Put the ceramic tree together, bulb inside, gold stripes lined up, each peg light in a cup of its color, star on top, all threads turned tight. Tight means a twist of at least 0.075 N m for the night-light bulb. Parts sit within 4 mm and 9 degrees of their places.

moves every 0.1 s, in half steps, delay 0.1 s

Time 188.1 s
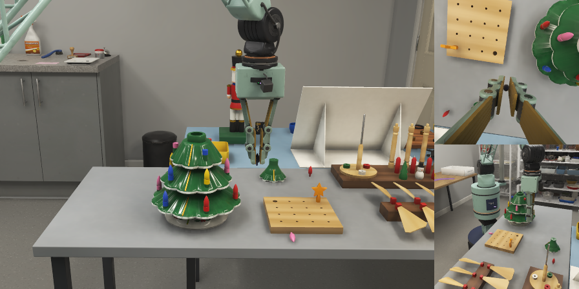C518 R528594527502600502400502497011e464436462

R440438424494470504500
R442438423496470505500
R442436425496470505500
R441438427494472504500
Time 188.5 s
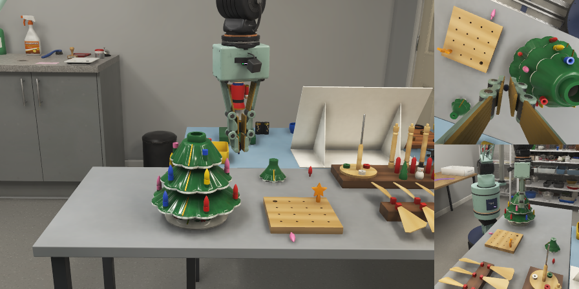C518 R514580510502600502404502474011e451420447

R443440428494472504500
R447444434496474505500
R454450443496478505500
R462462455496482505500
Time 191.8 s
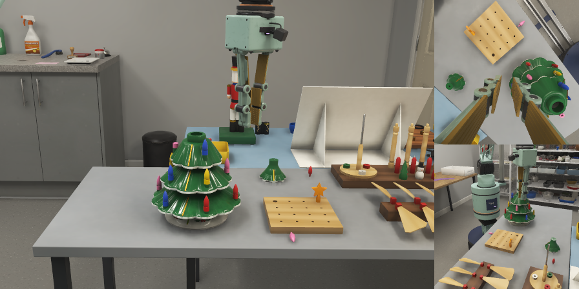C518 R524566517498600499425498434025e453421447

R583522583504488495500
R583524583504488495500
R583526583504488495500
R583532583504488495500
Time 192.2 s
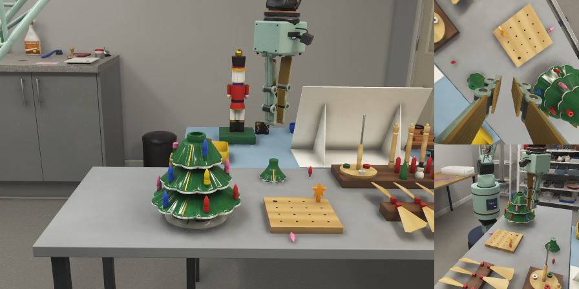C518 R542569535498600498432497427025e467437461

R580536581504488495500
R577544578504488495500
R574548575504490495500
R570556569504490495500
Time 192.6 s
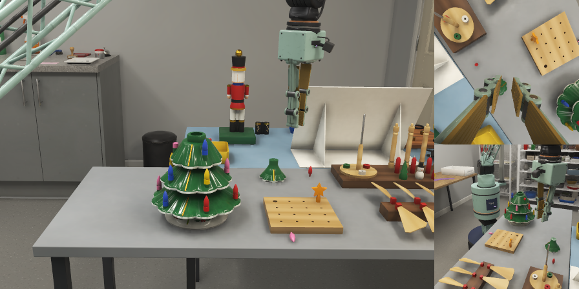C518 R560576552498600498439498421025e480459474

R564562562503492497500
R552570553503494497500
R543578543504494495500
R529574531504494495500
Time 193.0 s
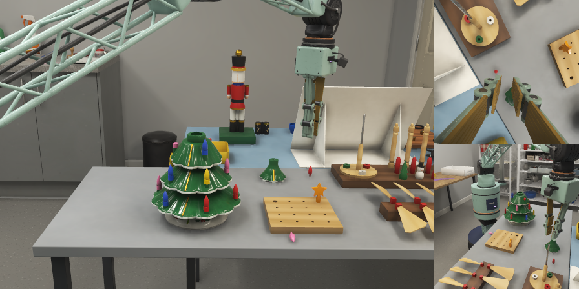C518 R573589566498600498444497417025e491486485

R519564518
R509546510
R505530504
R502516501
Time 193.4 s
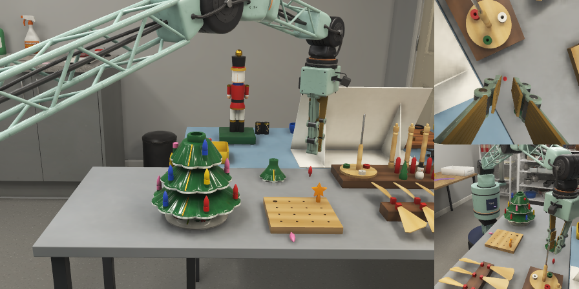C518 R577602570499600499446498416025e495499489

R500506500
hold
hold
R500504500
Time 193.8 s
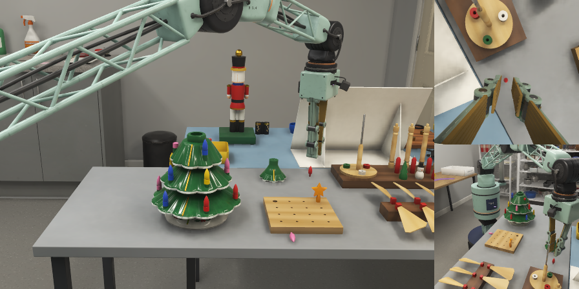C518 R577604570500600500446500416025e495498489

R502518501
R502534501
R500552500
R500556500
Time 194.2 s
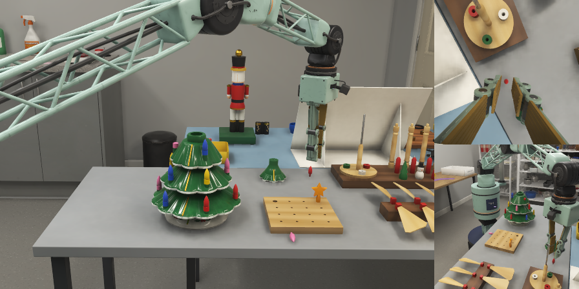C518 R578608570500600499446500416025e495500489

R499548502
R500532500
R500514500
hold
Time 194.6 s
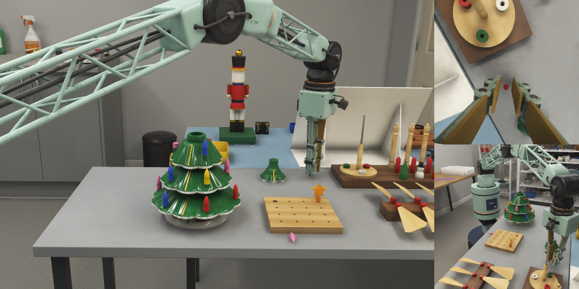C518 R577618570500600499446499416025e496505490

hold
R500498500500500500475
hold
hold
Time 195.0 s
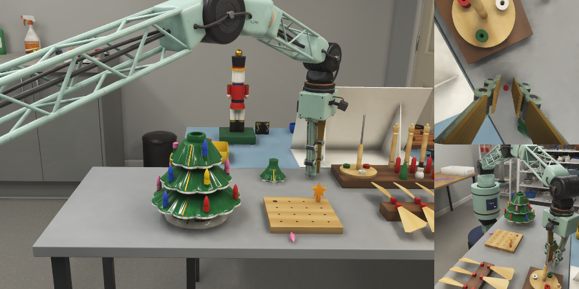C518 R577619570500600500446500416024e496504490

hold
hold
hold
hold
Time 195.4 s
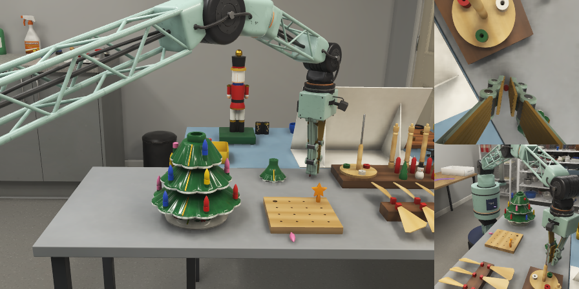C518 R578619570500600500446500416011e496504490

hold
R500476500
R496450499500498500500
R476434484500488500500
R454438469500478500500
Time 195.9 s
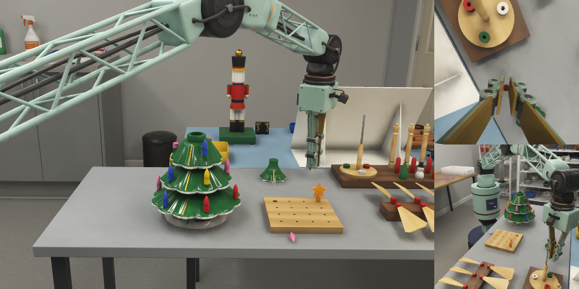C518 R577612570500600500448500415011e495501490

R440436457499470502500
R432442449499466502500
R425448444497462503500
R416446441497458503500
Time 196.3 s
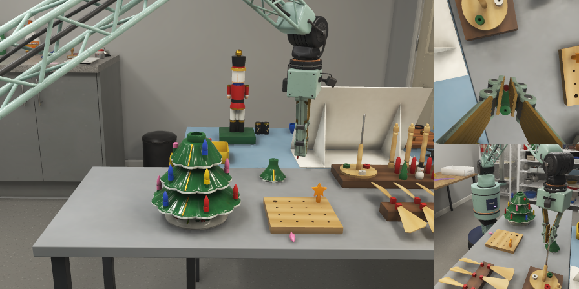C518 R563600560502600502469502405011e486474482

R412446439496458505500
R413446437496458505500
R415448438494456504500
R414446440494456504500
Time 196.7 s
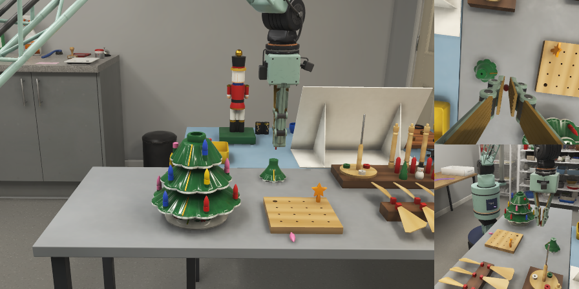C518 R544588546502600502502502400011e472449471

R412446439493456506500
R413446437493456506500
R413448437496456505500
R412448439496456505500
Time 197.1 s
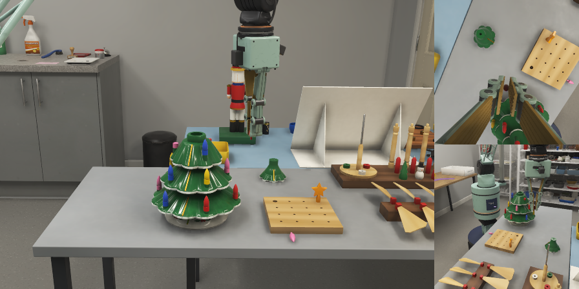C518 R524576532502600502536501407011e457430459

R416450441496456505500
R424454448494460504500
R434460454493466506500
R448468462495474507500
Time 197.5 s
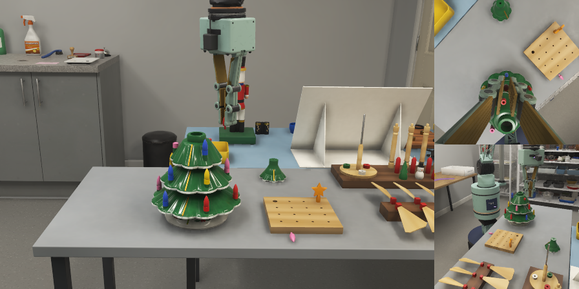C518 R506565520502600502563500423011e442416446

R464476473496480505500
R476484484497488503500
R486492492497494503500
hold
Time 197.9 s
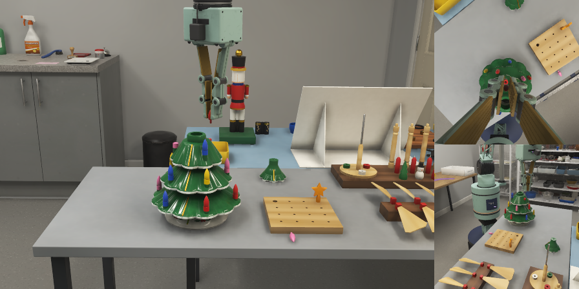C518 R499561514501600500573499432011e435410439

R500500500499498502500
R502500501
hold
hold
R500520500
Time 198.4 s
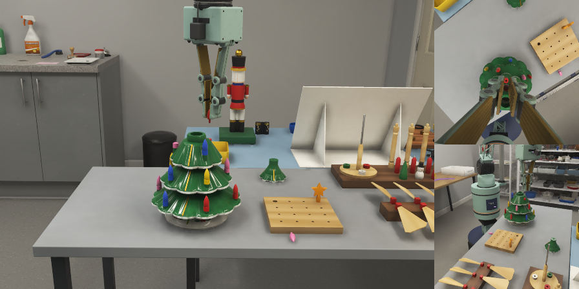C518 R498561514500600500574500433011e435410439

R498538499
R498548499
R497544497
R499534497
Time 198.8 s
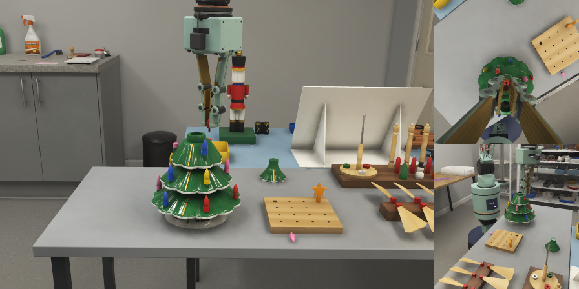C518 R498567514500600499574500433011e437412442

R500520500501500498511
R498510499
hold
R500500500
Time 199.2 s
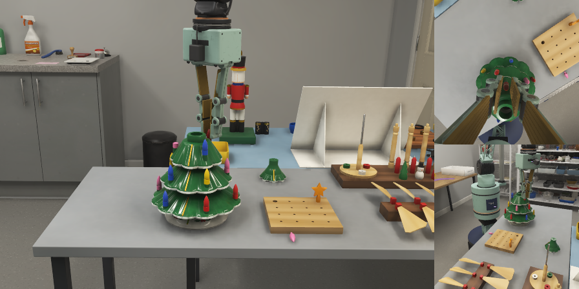C518 R498573514500600499574500433022e439414444

hold
hold
hold
R500480500
R504460495502498501503
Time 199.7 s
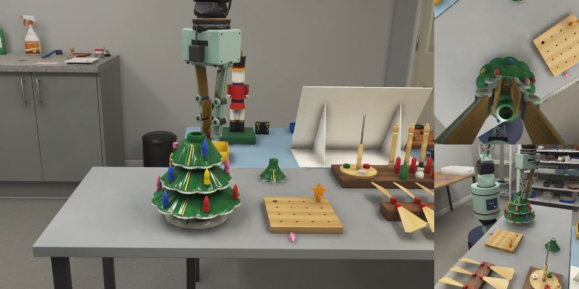C518 R498573514500600500574499433022e439414444

R527456474502488501500
R553470452500478500500
R571494436500470500500
R576512429500466500500
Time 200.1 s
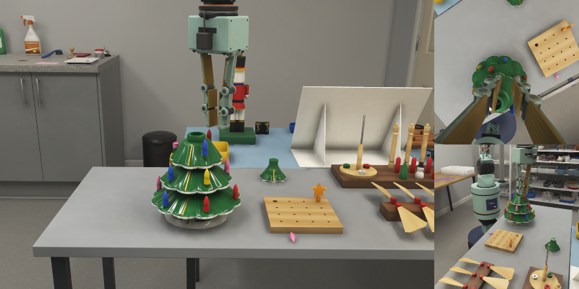C518 R504565508500600501580500439025e438411438

R580524429501466498500
R580528429499466497500
R578534430499468497500
R574542433499468497500
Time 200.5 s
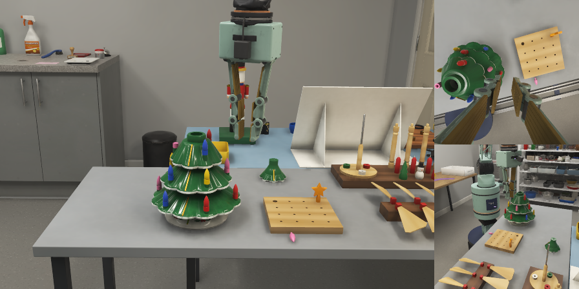C518 R521569492499600502593501463025e448413432

R569552435500470496500
R565562440500472496500
R556572447500476496500
R549582457500480496500
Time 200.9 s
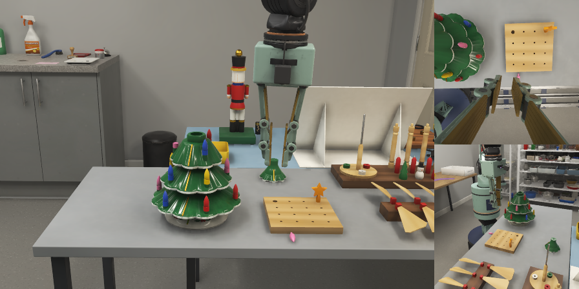C518 R536580478499600503599502485025e462418428

R533582470498486495500
R521576480498490495500
R511562489
R506552496499498497500
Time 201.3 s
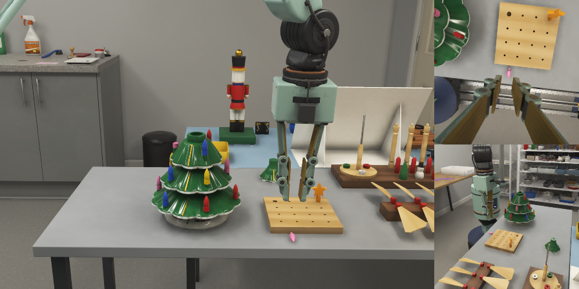C518 R544597471499600503600501498025e475427430

R500534500
R500520500
R498506499
R500502500
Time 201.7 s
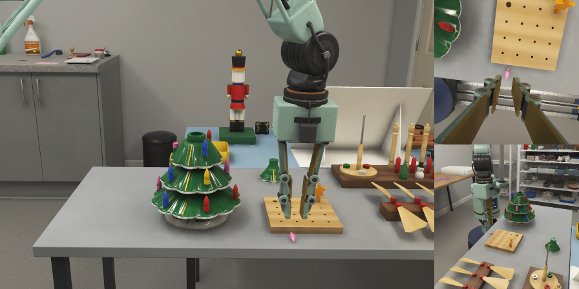C518 R545606470499600503600501499025e479431432

hold
hold
R500520500
R500542500
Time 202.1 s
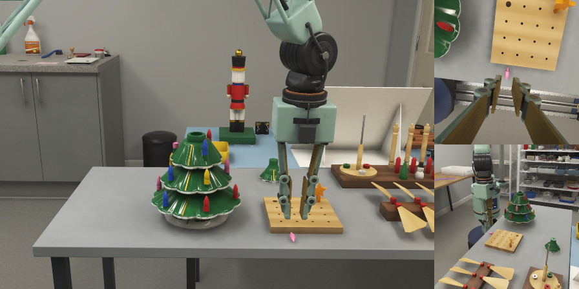C518 R545606470500600503600500499025e479431432

R502558501
R500558500
R500548500
R500532500
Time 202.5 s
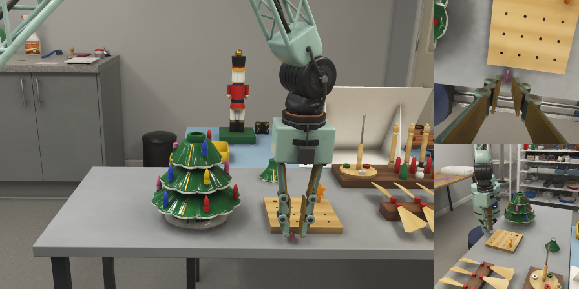C518 R545619470499600502600501499025e485437435

R500514500
hold
R498500499
R500500500501500498475
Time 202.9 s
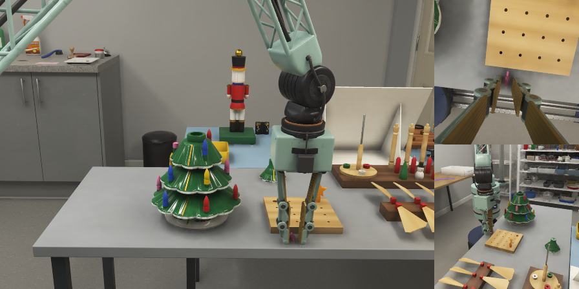C518 R545621470500600503600500499025e487439436

R500500500
R500498500500500500500
hold
hold
